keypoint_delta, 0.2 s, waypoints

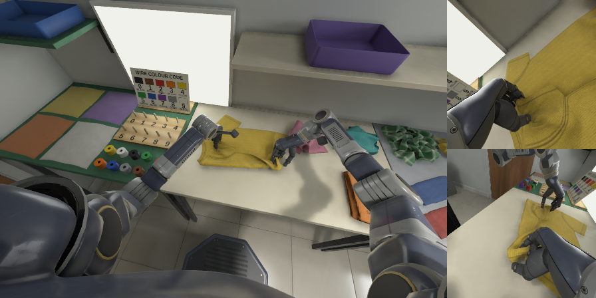R 246 617 359, -8 92 -39, -98 0 20, 17, tips 17 25 125, 15 70 126, 6 43 74, -10 41 63, -21 39 59. L -30 624 471, -2 100 -7, -20 -7 -98, 27, tips 16 -24 125, 21 -66 125, 4 -66 125, -12 -66 121, -28 -67 109. Base. Head 11 55. Camera 1411, 0 82 57, 100 0 0

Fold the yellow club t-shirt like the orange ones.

R499491500506504509497504510t498499500i500499500m500500500r500500501l500500501 L501497505500503504502500513t500499499i500498500m500498500r500497500l500497500 B500500500
